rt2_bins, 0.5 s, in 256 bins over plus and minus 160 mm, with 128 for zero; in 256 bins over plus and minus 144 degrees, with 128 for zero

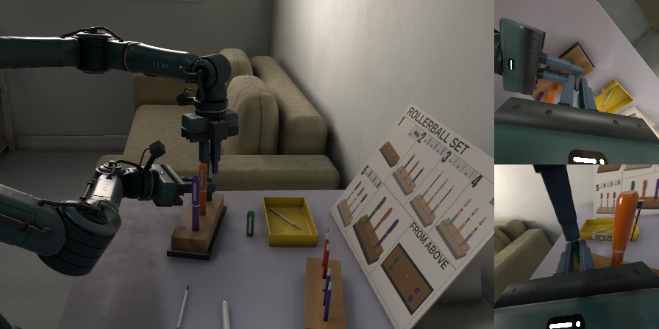R 550 158 79, 97 18 -19, 18 -98 2, 13. L 552 159 119, -1 0 -100, 95 31 -1, 11. Base. Camera 353 -808 548, 26 88 -39, 96 -26 5

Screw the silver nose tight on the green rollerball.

0 128 128 128 128 128 128 254 128 128 128 128 128 97 255 128 128 128
